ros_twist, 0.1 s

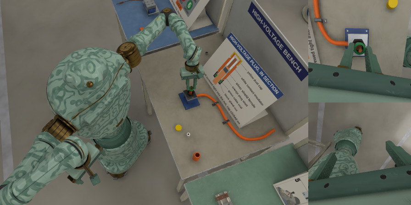R 318 -262 1233, 0 0 -100, 0 -100 0, 110. L 386 349 1001, 24 -25 -94, -73 -69 0, 25. Base. Camera 622 -245 2075, -29 34 -90, 81 58 -4

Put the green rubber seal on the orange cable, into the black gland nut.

right_twist: {linear: {x: 0.000, y: 0.000, z: 0.000}, angular: {x: 0.00, y: 0.00, z: 0.00}}
right_gripper: {position: 0.110}
left_twist: {linear: {x: 0.004, y: -0.001, z: -0.060}, angular: {x: 0.00, y: 0.00, z: 0.00}}
left_gripper: {position: 0.000}
cmd_vel: {linear: {x: 0.000, y: 0.000}, angular: {z: 0.00}}
